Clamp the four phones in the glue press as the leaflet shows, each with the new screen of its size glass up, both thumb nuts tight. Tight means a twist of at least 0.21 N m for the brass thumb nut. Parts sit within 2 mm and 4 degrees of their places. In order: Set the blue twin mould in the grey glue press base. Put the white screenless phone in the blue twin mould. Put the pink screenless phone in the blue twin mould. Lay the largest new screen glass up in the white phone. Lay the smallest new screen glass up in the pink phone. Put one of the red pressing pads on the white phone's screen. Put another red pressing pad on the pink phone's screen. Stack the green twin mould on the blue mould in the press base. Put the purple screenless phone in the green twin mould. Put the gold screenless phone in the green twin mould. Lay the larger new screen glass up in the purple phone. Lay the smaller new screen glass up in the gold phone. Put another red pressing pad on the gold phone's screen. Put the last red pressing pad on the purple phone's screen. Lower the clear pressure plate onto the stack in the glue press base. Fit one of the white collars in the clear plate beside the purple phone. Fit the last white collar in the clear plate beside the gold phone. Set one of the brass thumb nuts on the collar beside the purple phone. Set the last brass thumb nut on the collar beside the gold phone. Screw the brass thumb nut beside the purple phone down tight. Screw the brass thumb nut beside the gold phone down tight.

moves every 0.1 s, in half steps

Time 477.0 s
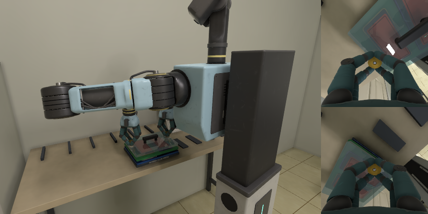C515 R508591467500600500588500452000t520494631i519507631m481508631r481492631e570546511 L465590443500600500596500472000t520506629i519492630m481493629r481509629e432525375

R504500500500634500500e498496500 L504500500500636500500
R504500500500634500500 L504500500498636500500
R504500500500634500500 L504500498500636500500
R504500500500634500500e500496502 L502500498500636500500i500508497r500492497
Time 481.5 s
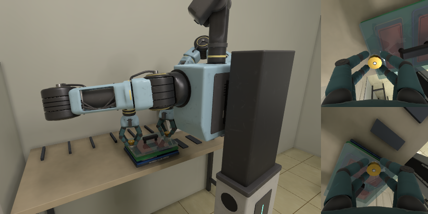C515 R508591467500600500593500464022t518481631i519519631m481519631r481480631e557485497 L465591443500600500595500531023t519520631i519480631m481481631r481519631e432526374

R502498500500370500500 L504500498500362500500
R502500500500370500500 L504500500500362502500
R504500500500370502500 L502500500500362502500
R502500500500370502500 L502498500500364500500
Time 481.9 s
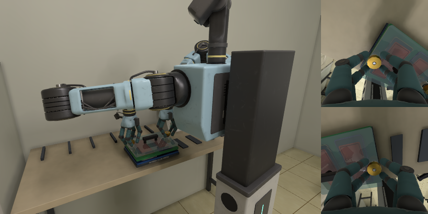C515 R508591467500600500591500541022t518481631i519519631m481519631r481480631e558490502 L465591443500600500541500591023t519520631i519480631m481481631r481519631e432526375

R502500500500370500500 L502498498500364500500
R502498500500370500500e506520514 L502498498500364500500
R504500500500370500500 L502500500500362500500
R504498500500370500500 L502498500500362500500e500500502
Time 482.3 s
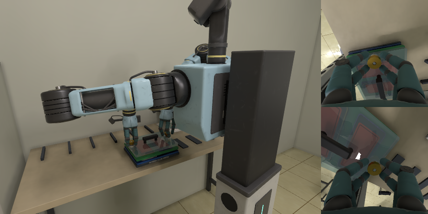C515 R508591467500600500535500594022t518481631i519519631m481519631r481480631e559494505 L465591443500600500460500592023t519520631i519480631m481481631r481519631e432528374

R504500500500368500500 L504500500500362500500
R502500498500368500500 L504498500500364500500
R502500500500370500500 L504500500500364500500
R502498500500370500500e504516508 L502498500500364500500
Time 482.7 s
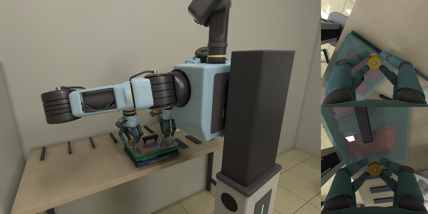C515 R508591467500600500458500591022t518481631i519519631m481519631r481480631e560498507 L465591443500600501406500533023t519520631i519480631m481481631r481519631e432528374

R502500500500370500500 L502498500500362500500
R502500498500370500500 L502500498500362500500e500500502
R502500498500370500500 L502500500500362500500
R504498500500382500500t500505500i500496500m500495500r500506500 L502498500500378500500t500495500i500505500m500505500r500495500
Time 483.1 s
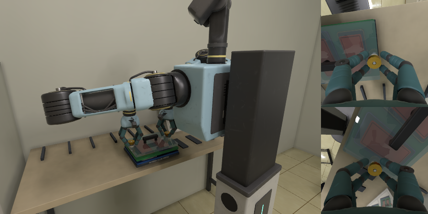C515 R508591467500600500410500543022t518481631i519519631m481519631r481480631e561500509 L465591443499600500408500462023t519520631i519480631m481481631r481519631e432529374

R504498500500416500500 L502498500500414500500
R502498500500450500500t500505500i500496500m500495500 L502498500500448500500t500495500i500505500
R502500500500472500500t500505500i500496500m500495500r500506500e500498500 L504500498500470500500t500495500i500505500m500505500r500495500
R502500500500478500500t500505500i500496500m500495500r500506500 L506498500500478500500t500495500i500505500m500505500r500495500e502516502
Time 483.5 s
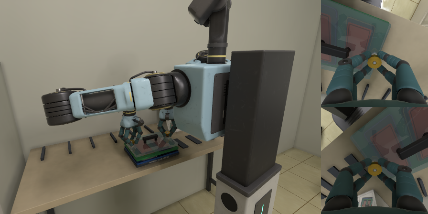C515 R508591467500600500400500503011t518487631i519515631m481514631r481487631e562501509 L465591443500600500433500426011t519513631i519486631m481487631r481514631e432529374

R502500498500480500500t500505500i500496500m500495500 L510498504500482500500t500495500i500503500e512564500
R502500498500480500500t500505500i500495500m500495500r500506500 L506498504502480500500t500499500i500499500m500505500r500501500e530612495
R502500500500478500500t500506500i500495500m500494500r500506500 L504498504502480500500m500505500e548642495
R504500500500478500500t500506499i500495500m500494499r500507499 L500500498500476500500t500499499i500498500m500505500r500499499e562644496
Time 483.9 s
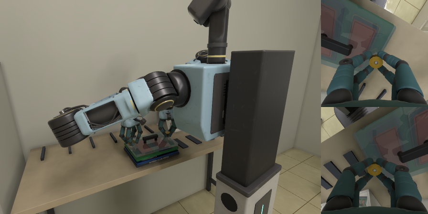C515 R508591467500600500401500490004t519491632i519511632m481511632r481490633e562501509 L465590443500600501442500419012t519514632i519486631m481491631r481516632e436544373

R504500498500478500500i500494500m500493499 L500502496500474500500m500505500e566624502
R502500498500480500500i500495498m500493497r500507497 L498502494500474500500t500493498i500506498m500504498r500493498e560596504
R502500498500480500500t499507496i500490495m500488495r500512494 L498502496500480502500t500490496i500511496m500509495r500489496e546564505
R502500498500480500500t499509495i500487493m500486493r500515492 L500502496500486502500t500490496i500513495m500511493r500488495
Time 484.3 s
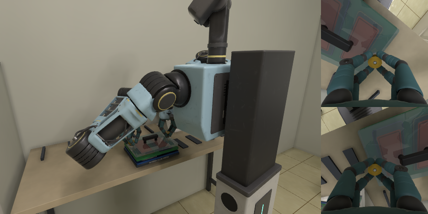C515 R508591467500600500403500477001t519493631i519510631m481510632r481492632e562502509 L465591443501600501453501412006t519511631i519489631m481492631r481512631e446562373

Ri500488494r500514493 Lm500513494r500490496e516520504
Rt499508497i500488495m500487494 Lt499494498i500509497m500510496r500493498
Rr500513494 Li500510496m500510496r500493498
Lt499493498m500511495r500492497
Lm500512494
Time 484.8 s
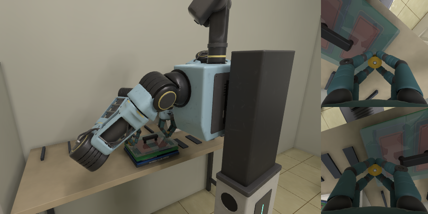C515 R508591467500600500404500473000t519494631i519510631m481509631r481493631e562502510 L465591443500600501455501411005t519511631i519489630m481492631r481511630e448565374

R502498498500510500500 L500500498500510500500t499493497e494492500
R502498498500548500500 L502500498500548500500e468456495
R502498498500588500500 L502500498500592502500e450428491
R502498498500616500500 L500500496500622502500i500511495m500510495e452426491
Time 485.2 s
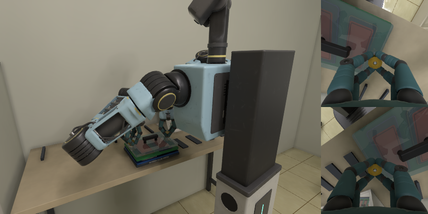C515 R508591467500600500400500505000t519494631i519509631m481509631r481493631e561501509 L465591443500600500428500430002t520508630i519490630m481495629r481510630e444559373

R502498498500628502500 L500500496500632500500t499494498i500510496m500508497r500492497
R502498498500630502500 L500498498500634500500
R502498500500630502500e498486494 L500498498500636500500
R502498500500630500500 L500498498500636500500
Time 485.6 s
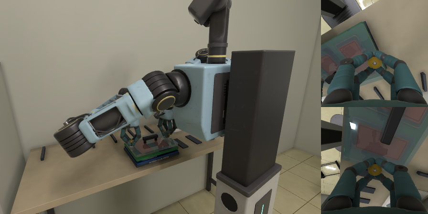C515 R508591467500600500433500574000t519494631i519509631m481509631r481493631e561499508 L465591443500600500400500503001t520507630i519490630m481495630r481509630e439552372

R502498500500630500500 L498498498500636500500
R502498500500630500500e496482490 L500498498500636500500m500509496r500492497
R504498500500630500500 L500498498500638500500
R504498500500632500500 L498498498500638502500
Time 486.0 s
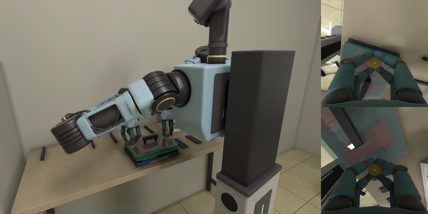C515 R508591467500600500505500600000t519494631i519509631m481508631r481493631e560496507 L465591443501600500434500575000t520507630i519490630m481495630r481509630e438548372

R504498500500632500500 L498498500500636502500
R504498500500630500500e494478486 L498498500502636502500
R504498500500630500500 L498498500500636500500
R504498500500630500500 L498498500502636500500
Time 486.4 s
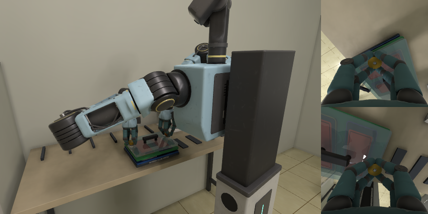C515 R508591467500600500574500567000t519494631i519509631m481508631r481493631e559493504 L465591442500600500509500600000t520507630i519491630m481495630r481509630e437546372

R504498500500630500500 L500498500502636502500
R504498500500630500500e491474478 L500498500502636502500
R504498498500630500500 L500498502500636502500
R506498498500630500500 L500498502500636500500
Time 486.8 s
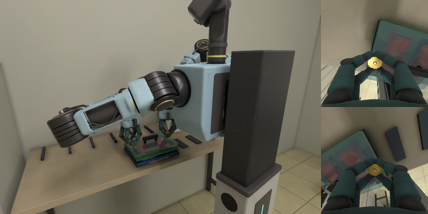C515 R508591467500600500600500495000t519494631i519509631m481508631r481493632e558489501 L465591442500600500579500562000t520507630i519491630m481495630r481509630e436544372

R506498498500630500500 L500498502500636500500
R506498498500630500500 L502498502502636500500
R504498498500630498500e487470466 L502498502502636500500
R504498498500632498500 L502498500502638500500
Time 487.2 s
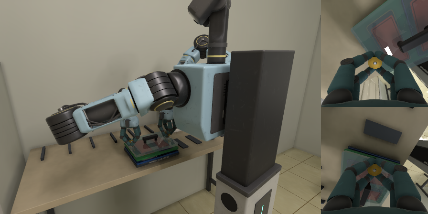C515 R508591467500600500567500426000t519494631i519508631m481508631r481493632e556484496 L464591442500600500599500485000t520507630i519491630m481495630r481509630e435542372

R504498498500632500500 L502498500502636500500
R506498498500630500500 L502498500500636500500
R506498498500630500500 L504498500500636500500
R506498498500630500500 L504498500500636500500
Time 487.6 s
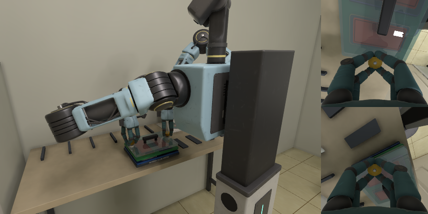C515 R508591467500600500494500400000t519494631i519508631m481508631r481493632e554478489 L464591443500600500556500417000t520507630i519491630m481496630r481509630e435540373

R506498498500630500500i500490495 L504498498500634500500t499495498i500509496
R506498498500630500500t499501498i500495497m500494497r500506496 L502498498500634500500t499500499i500504498m500502498r500496498
R504498498500620500500t499492500i500505499m500504499r500495499 L502498498500624500500t499507500i500496500m500492500r500505500
R504498498500582500500t499487500i500510500m500510499r500488499 L502498498502586500500t499512501i500491501m500486501r500510501
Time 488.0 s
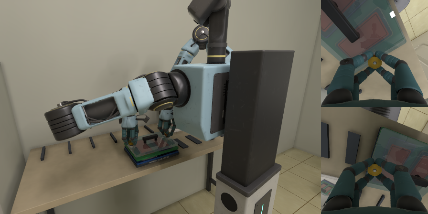C515 R508591467500600500427500431003t519491630i519510630m481510631r481491631e551474479 L465591443500600500482500402006t520510630i519488630m481493629r481510630e434539373

R504496498500542500500t499487501i500511501m500511500r500487500 Lt499512502i500490501m500485502r500511501
R504498498t500491500i500510501m500510500r500488500 Lt499509501i500491500m500487501
Rt500497500i500505500 Lt499503500i500495500r500504500
Ri500501500m500501500r500499500 Li500499500m500498500r500501500
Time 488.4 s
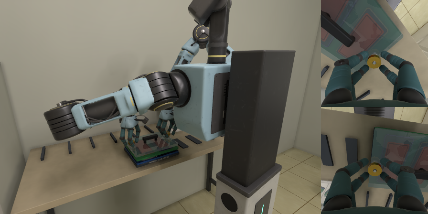C515 R508591467500600500420500440024t519480631i519520631m481521631r481478631e551473477 L465591443500600501471501404025t519521631i519479631m481479631r481520631e434539372

Rt500501500 L502498500t500499500i500501500m500501500
Rr500502500 Lt500499500m500502500
R502500498500490500500 L504500500500490502500
R502500498500450500500 L504500500500452502500
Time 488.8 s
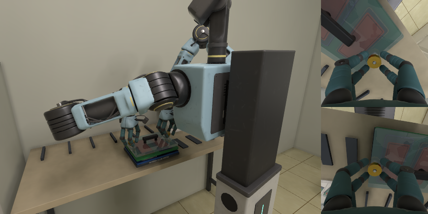C515 R508591467500600500423501437023t519481631i519520631m481520631r481480631e551473477 L465591443500600501475501403023t519520631i519480631m481480631r481520631e434539372

R502500500500410500500 L504500500500410500500
R502500500500382502500 L502500500500380500500
R504500500500372500500 L502500500500370498500
R504500500500370500500e516532560 L502498500500366500500
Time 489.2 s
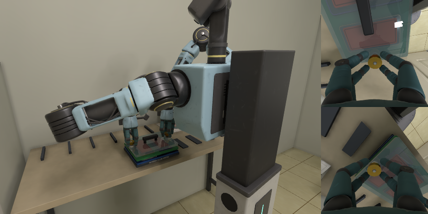C515 R508591467500600500481500402023t519481631i519520631m481520631r481480631e552476484 L465591443500600500543500410023t519520631i519480631m481480631r481520631e435540373

R502500500500370500500 L502498500500366500500
R502500500500370500500 L502498500500366500500
R502500500500370500500 L502500500500368500500
R502498500500368500500 L504500498500368500500
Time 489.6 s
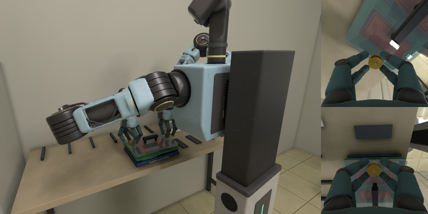C515 R508592467500600500556500417023t519481631i519520631m481520631r481480631e555482494 L464591443500600500595500468023t519520631i519480631m481480631r481520631e435542372

R502498498500368502500 L504500498500366500500
R502500500500370502500 L504498500500366500500e500504498
R502500500500370500500 L502498500500366500500
R502500500500370500500 L502498500500366500500
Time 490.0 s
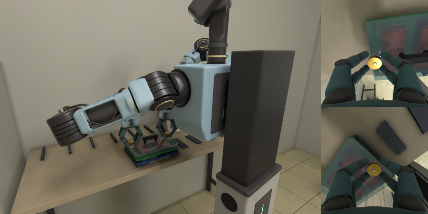C515 R508591467500600500598500482023t519481631i519520631m481520631r481480631e557487500 L465591443500600500588500547023t519520631i519480631m481480631r481520631e436543372

R502498498500368500500 L502498498500366500500
R504498500500368500500e508522518 L502498498500368500500
R504500500500370500500 L504500498500368500500
R504500500500370502500 L504500500500368500500
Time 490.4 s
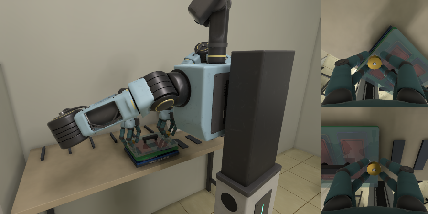C515 R508591467501600500582500558023t519481631i519520631m481520631r481480631e559492503 L465591443500600501528499596023t519520631i519480631m481480631r481520631e436545372

R502500498500370502500 L502500500500366500500
R502500500500368500500 L502498500498366500500
R502498500500368500500e506518512 L502498500498366500500
R502498500500370500500 L502498500500366500500
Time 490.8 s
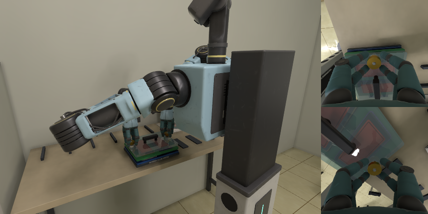C515 R508591467500600500516500599023t519481631i519520631m481520631r481480631e560496506 L464591443500600500449500586023t519520631i519480631m481480631r481520631e437547372

R502500500500370500500 L502500500500366500500
R502500500500370500500 L504500498500368500500
R502500500500368500500e506514510 L504500500500368500500
R504500500500368500500 L502498500500366500500
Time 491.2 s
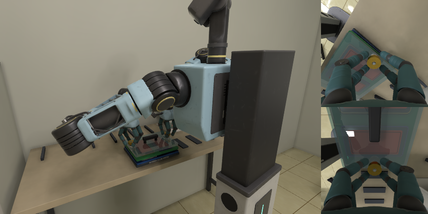C515 R508592467500600500441500581023t519481631i519520631m481520631r481480631e561499508 L465591443500600501403500523023t519520631i519480631m481480631r481520631e438550372

R502498498500368500500 L502498500498366500500e502506504
R502498498500370500500 L502498500500366500500
R502500500500372500500t500504500i500495500m500496500r500504500 L502500500500370500500t500495500i500504500m500504500r500495500e500502502
R502500500500384500500 L502500500500382500500
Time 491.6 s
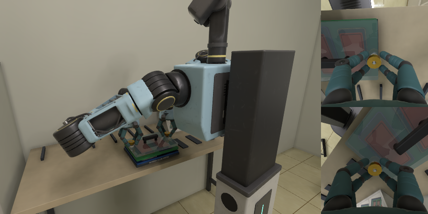C515 R508591467500600500401500515019t519482631i519518631m481518631r481482631e561501509 L464591443500600500415500447019t519517631i519482631m481482631r481518631e439551372

R504500500500394500500t500504500i500495500m500496500r500504500 L504498500500394500500i500504500m500504500
R504498498500414500500t500504500i500495500m500496500r500504500e502504502 L504498500500414500500t500495500i500504500m500504500r500495500e526546505
R502500500500446500500t500504500i500495500m500496500r500504500 L502498498500446500500t500495500i500504500m500504500r500495500e528548503
Rt500504500i500495500m500496500r500504500 L502500498500474500500t500501500i500504500m500504500
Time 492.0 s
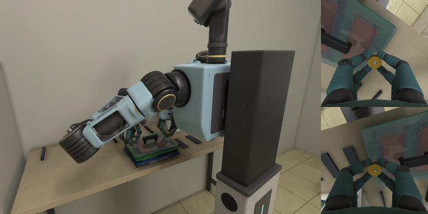C515 R508591467500600500405500469009t519487631i519512631m481514631r481486631e562502510 L464591443500600500449500414011t519513631i519486631m481486631r481512631e442556373

R502500500t500504500i500495500m500501500r500504500 Lt500501500i500504500m500504500r500495500
Rt500500501i500500499r500504500 Li500499500m500504500r500495500
Rt500501499i500496498m500497499r500502499 Li500499500m500504500r500501500
R502500500500516500500t500504498i500491496m500491497r500506497 L502500500500518500500t500499500i500502500m500501500r500498500
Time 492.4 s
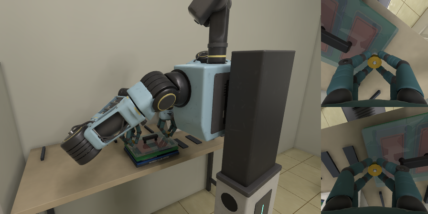C515 R508591467500600500405500469007t519489631i519512631m481514631r481488631e562502510 L465591443500600500450500413012t519515631i519486631m481489631r481511632e443558373

R502500500500558500500t500507496i500487494m500487495r500510495 L502500498500560500500t500495498i500507498m500505498r500493497
R502498500500598500500t500507497i500488495m500489496 L502498498500600500500t500494498i500510497m500507497r500490496e482470498
R504498500500622502500i500490496 L502498498500626500500i500510496m500507497r500490496e476460497
R504498500500630502500i500490496e498484494 L504498500500634500500t500496498i500512495m500508496r500491496
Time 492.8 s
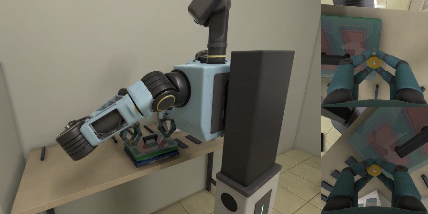C515 R508592467500600500403500524000t519492629i519508630m481512630r481491630e561502509 L465591443500600500411500455009t519512630i519487631m481491630r481506630e441554372

R504496500500632500500m500490496 L502498498500636500500t500495498i500514494m500508496
R504496500500632500500 L502498498500636500500m500509496
R504496500500632500500 L502498498500634500500m500508496
R504498498500632500500e498482492 L500496498500634502500
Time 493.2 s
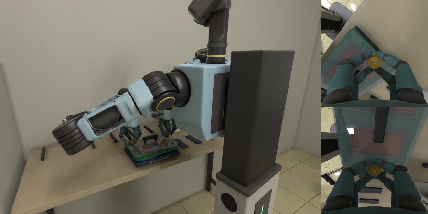C515 R508592467500600500449500586000t519492629i519507630m481511630r481491629e561499508 L465591443501600500406501534008t519511630i519487631m481492630r481506630e438550372

R504496498500634502500 L500496498500636502500r500495498
R504496498500634502500 L500496498502636502500
R504496498500632500500 L498496498502636500500
R504496498500632500500e496480490 L498496498500636500500
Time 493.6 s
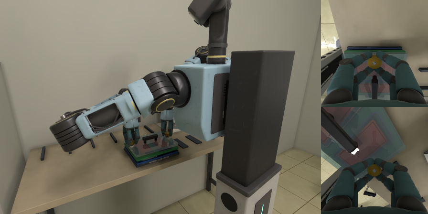C515 R508592467500600500525500597000t519492629i519507630m481510630r481491629e560496506 L465591443500600500461500592007t519511630i519488631m481492630r481506630e437547372

R504496498500632500500 L498496500500636502500
R504496498500632500500 L498496500502636502500
R504496498500632500500e494474484 L498496500502634500500
R504496498500634500500 L498496502502634500500
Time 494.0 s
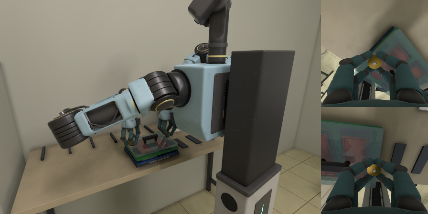C515 R508592467500600500587500550000t519492629i519507630m481510630r481491629e559493504 L465592442500600500540500592007t519511630i519488631m481492630r481506630e436545372

R504496498500634500500 L498496502500634500500
R504496498500632500500 L500496502502636502500
R504496498500632500500e493472476 L500496502502636502500
R502496498500632500500 L500496502502636500500
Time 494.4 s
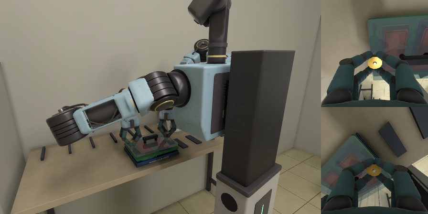C515 R508592467500600500596500472000t519492629i519507630m481510630r481491630e557489501 L465592442500600500594500534007t519511630i519488631m481493629r481507630e436543372

R502496498500632500500 L500496502500636500500i500514494m500506497
R502496498500630500500 L502496504500636500500
R504496498500630500500 L502496502500636500500
R504496498500632500500 L504496502502636500500
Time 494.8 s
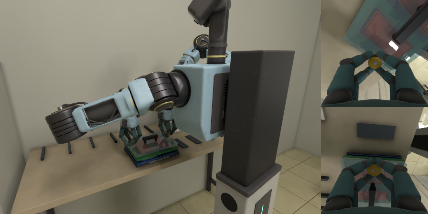C515 R508592467500600500548500412000t519492629i519507630m481510630r481491630e556484495 L464592442500600500589500454007t519512630i519489631m481493629r481507630e435541372

R504496500500632500500 L504496502502636500500
R504496500500632500500 L504496500502634500500
R504496500500632500500 L504496500500634500500
R504496500500632500500t499503499i500493497m500492497r500507497 L504496500500636502500t499497499i500508497m500503499r500496499
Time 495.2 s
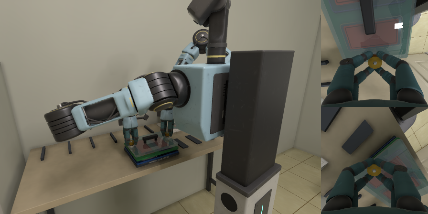C515 R508592467500600500480500402000t519492629i519507630m481510630r481491630e553478488 L464592443500600500538500407007t519512630i519489631m481493629r481507630e434540372

R504496500500632500500t499498500i500500499m500498499r500502499 L504496500500636502500t500499500i500501500m500501500r500499500
R504496500500614500500t499492502i500508501m500506501r500494501 L504496498500618500500t500502500i500498500m500498500r500502500
R504496500500574500500t500489501i500512501m500509501r500490501 L504496498500576500500t500504500i500497500m500496500r500504500
Rt500489502i500512502m500509501r500489502 Lt500507500i500495499m500492500r500510500
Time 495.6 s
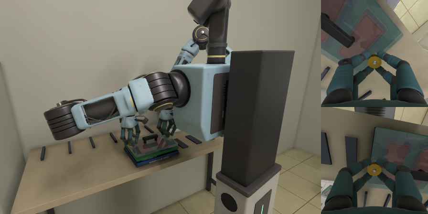C515 R508591467500600500421500439014t519484631i519514631m481516631r481485630e552474480 L465591443500600500466501406014t519514630i519485632m481490630r481510631e434539373

Ri500510500r500491501 Lt499508500i500495499m500489501r500512500
Rt500498500i500504500m500502500r500496500 Lt499504500m500489501r500512500
Rt500501500i500501500r500499500 Li500498500m500494501r500506500
Ri500499500r500501500 L500500500500500500500m500498500r500501500
